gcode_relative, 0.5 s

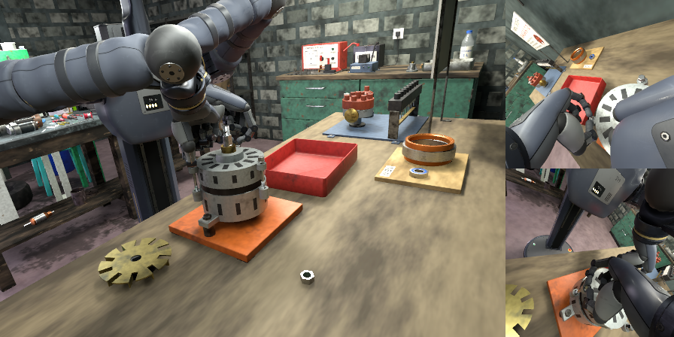R 497 -108 144, 0 1 -100, -83 56 0, 0, tips 17 37 105, 25 56 108, 6 45 63, -10 42 56, -22 42 51. L 458 12 144, 1 0 -100, -34 -94 0, 0, tips 17 -37 105, 21 -57 109, 7 -45 62, -10 -43 56, -22 -42 51. Camera 1002 -344 345, -75 55 -37, 62 78 -9

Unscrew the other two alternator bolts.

T1 G91 G1 X-0.3 Y-0.2 Z0.0 A0.0 B0.0 C0.9 S0.0
T1 M100 (thumb) -1.6 -6.4 3.2
T1 M100 (index) -2.3 6.2 4.1
T2 G91 G1 X-0.1 Y-0.6 Z0.2 A-0.1 B-0.1 C1.1 S0.0
T2 M100 (thumb) -0.9 5.8 3.4
T2 M100 (index) -0.4 -6.2 4.3
